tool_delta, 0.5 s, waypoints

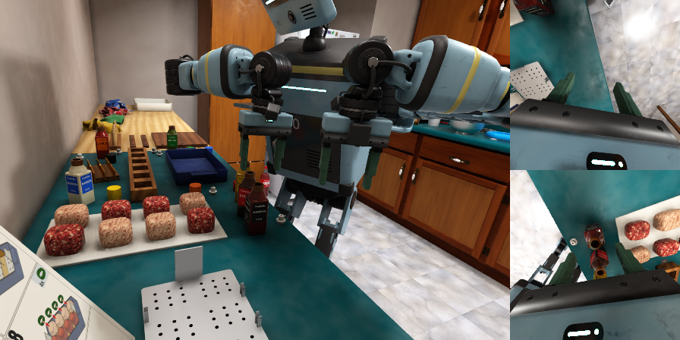R 28 201 628, -3 100 -1, -95 -3 -31, 72. L 185 180 505, 0 100 0, 100 0 -10, 72. Base. Camera 378, 2 32 95, 100 -7 0

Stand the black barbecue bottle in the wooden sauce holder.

R504497509500501500500 L500499500 B500500500
